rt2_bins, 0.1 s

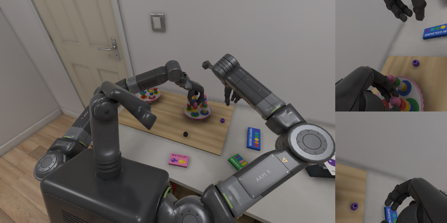R 602 -280 951, 0 0 -100, 84 -55 0, 25, tips 16 26 124, 24 67 125, 6 67 125, -10 40 66, -22 39 60. L 639 -114 884, 0 0 -100, -67 75 0, 12, tips 15 -33 124, 24 -60 126, 6 -59 124, -10 -41 62, -21 -40 56. Base. Camera -40 -248 1403, 71 30 -64, 34 -94 -7

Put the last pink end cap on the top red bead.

0 128 128 128 128 128 128 188 128 128 128 128 128 128 128 128 128 128 128 128 128 128 128 128 128 128 128 128 128 221 128 130 128 128 126 128 128 127 128 128 128 128 128 128 128 128 128 128
